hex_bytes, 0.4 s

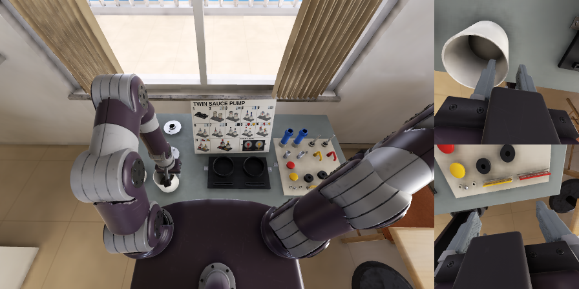R 528 644 263, 0 100 0, 100 0 -1, 94. L -201 751 301, 0 100 0, 100 0 0, 36. Base. Head 0 58. Camera 857, 0 85 53, 100 0 0

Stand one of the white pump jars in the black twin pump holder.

8008008008008008000008067FA9348008008009C9800800800800800
